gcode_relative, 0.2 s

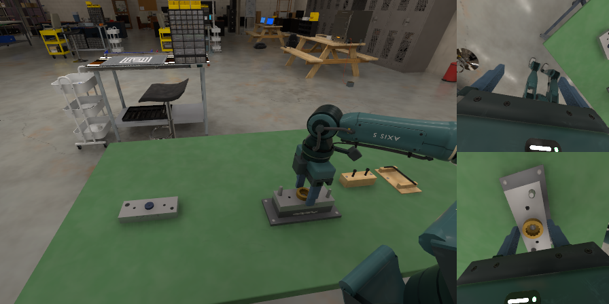R 353 -435 948, 0 0 -100, -92 40 0, 56. L 385 285 1198, -1 0 -100, 20 -98 0, 110. Base. Head -31 34. Camera 105 -46 1359, 71 -43 -56, -52 -86 0

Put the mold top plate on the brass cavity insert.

T1 G91 G1 X0.5 Y0.8 Z20.9 A0.0 B0.0 C0.0 S80.3
